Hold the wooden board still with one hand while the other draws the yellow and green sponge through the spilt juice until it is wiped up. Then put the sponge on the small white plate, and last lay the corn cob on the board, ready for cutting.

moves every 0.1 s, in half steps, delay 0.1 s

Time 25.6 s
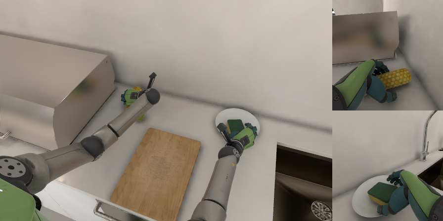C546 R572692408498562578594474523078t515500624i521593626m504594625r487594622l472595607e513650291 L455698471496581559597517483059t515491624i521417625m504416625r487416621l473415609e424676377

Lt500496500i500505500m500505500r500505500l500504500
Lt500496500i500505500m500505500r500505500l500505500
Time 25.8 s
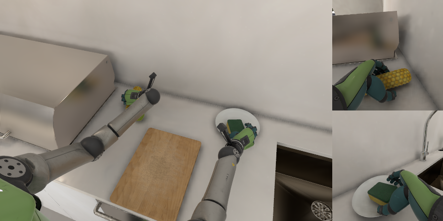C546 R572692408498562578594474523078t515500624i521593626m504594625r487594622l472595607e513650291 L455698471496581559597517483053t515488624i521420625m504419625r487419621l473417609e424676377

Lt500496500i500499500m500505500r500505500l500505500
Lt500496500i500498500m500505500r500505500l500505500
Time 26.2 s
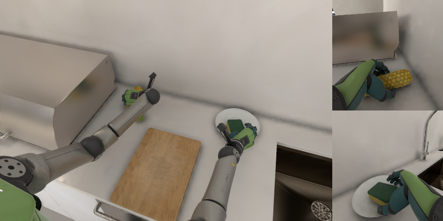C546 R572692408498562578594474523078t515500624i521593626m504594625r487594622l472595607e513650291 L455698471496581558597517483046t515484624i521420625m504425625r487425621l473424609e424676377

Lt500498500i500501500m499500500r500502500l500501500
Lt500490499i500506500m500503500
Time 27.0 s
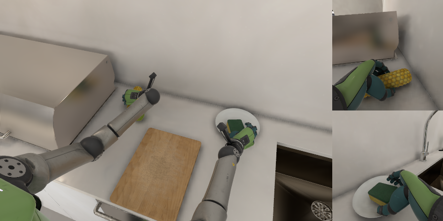C546 R572691408498562579594474523083t515497624i521596626m504596625r487596622l472596607e514650290 L455698471497581558597517481040t516480624i521424625m503426625r488428621l473427609e424676377

R494448484r500508500l499507496e564504443 L502450507502524501500
R490428475i500505499r500504500l499505497e574490435 L505438504502532501500
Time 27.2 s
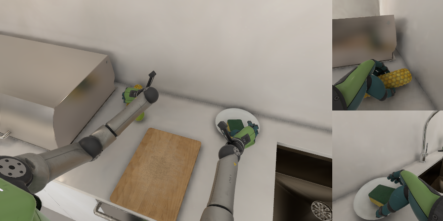C546 R572687407498561579594474523096t515490624i521603625m504604625r487605622l473601604e518651286 L456694472501581558595517475040t516480624i521424625m503426625r488429621l473428609e422676377

R495426459e576482430 L510440494500536500500
R501428442e571482422 L513446483500538500500e449506505
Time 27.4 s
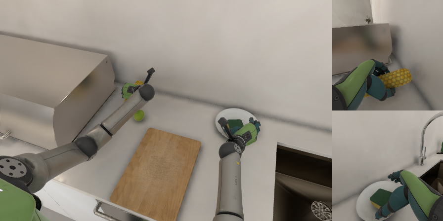C546 R571678404498561579594474523096t515488623i521606624m504606625r487606622l473601604e526650280 L457687472508581558591517463040t516480624i521424625m503426625r488429621l473428609e418677378

R507436431 L518456472500538500500e448510500
R512442427 L522468458500538500500e452514493
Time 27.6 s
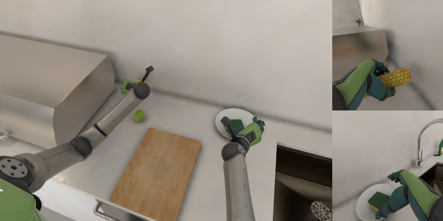C546 R571671397498562579594474522096t515488623i521605625m504606625r487607622l473601604e534649271 L459682470516581556585517451040t516480624i521424625m503426625r488429621l473428609e412678379

R513448431 L528480443500538500500e454520485
R512456441 L531488434500538500500e456522479
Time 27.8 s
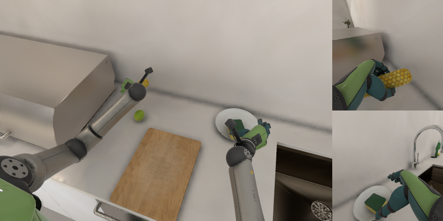C546 R573665389498562579594474523096t515488623i521605625m504606625r487607622l473601604e540647262 L462679465524581553578517439040t516480624i521424625m503426625r488429621l473428609e407679378

R508468457 L533496424500538500500e458522478
R504482476 L535500420500538500500e461520477
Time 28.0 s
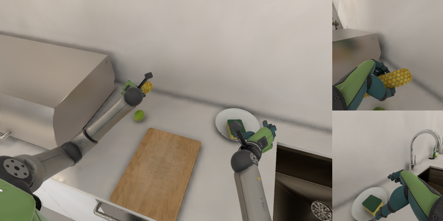C546 R574661383498562579594474523096t515488623i521605625m504606625r487607622l473601604e544646255 L466678457531581549568517428040t516480624i521424625m503426625r488429621l473428609e402681376

R502492492 L535500418500538500500t499479495r500503500e463518477
L535500420500538500500e466514480
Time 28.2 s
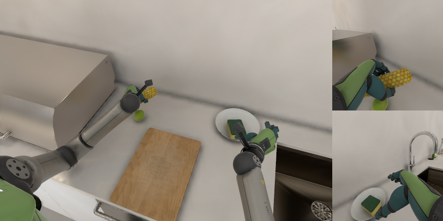C546 R574659381498562579594474523096t515488623i521605625m504606625r487607622l473601604e545645252 L470678448538581544557517420040t516480624i521424625m503426625r488429621l473428609e398684373

L535500418500538500500e466512482
L533500418500538500500e467508485
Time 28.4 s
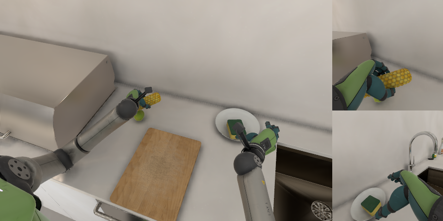C546 R574659381498561579594474523096t515488623i521605625m504606625r487607622l473601604e546645252 L474679438544581539545517412040t516480624i521424625m503426625r487429622l473428609e394685371

L531502419500538500500e467506485
L529502419500538500500e468504487
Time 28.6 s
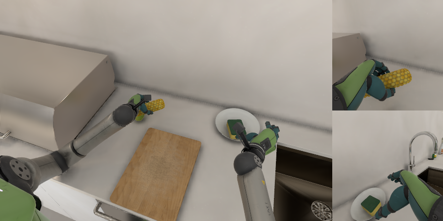C546 R574659381497561579594474523096t515488623i521605625m504606625r487607622l473601604e546645252 L478679429549581532532518407040t516480624i521424625m503426625r487429622l473428609e391686369

L529500419500538500500e470502490
L526500420498538499500e473500493
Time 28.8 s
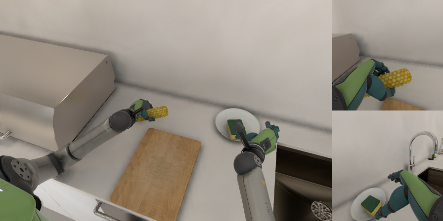C546 R574659381497561579594474523096t515488623i521605625m504606625r487607622l473601604e546645252 L481679420553581525519518403040t516480624i521424625m503426625r487429622l473428609e387687368

L525502418498538499500e473498493
L524502420500538500500e474496495
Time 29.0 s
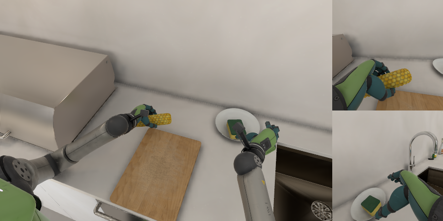C546 R574659381497561579594474523096t515488623i521605625m504606625r487607622l473601604e546645252 L484679411556581516504517402040t516480624i521424625m503426625r487429622l473428609e384687367

L524502422500538500500e478496498
L522502419500538500500e480494499
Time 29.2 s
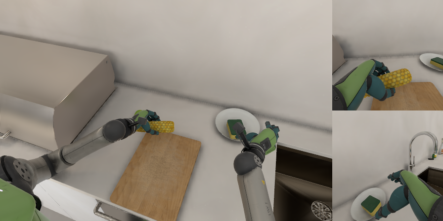C546 R574659381497561579594474523096t515488623i521605625m504606625r487607622l473601604e546645252 L487680402558581509490517402040t516480624i521424625m503426625r487429622l473428609e382687366

L522502419500538500500e483492502
L522504421500538500500
